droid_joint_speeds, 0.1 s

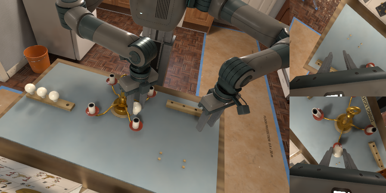R joints 89 2 -87 74 -92 92 21, 641 92 166, 0 0 -100, -78 62 0, 42. L joints 90 54 -89 96 -90 91 -93, 626 363 170, 0 0 -100, 69 -72 0, 44. Torso joints 790. Base. Camera 1111 212 757, -67 -13 -73, -30 95 10

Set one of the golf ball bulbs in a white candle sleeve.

[0.00, -0.07, 0.00, -0.14, 0.00, 0.00, -0.07, 0.72, 0.00, 0.00, 0.00, 0.00, 0.00, 0.00, 0.00, 0.65, 0.000, 0.000, 0.000, 0.00]
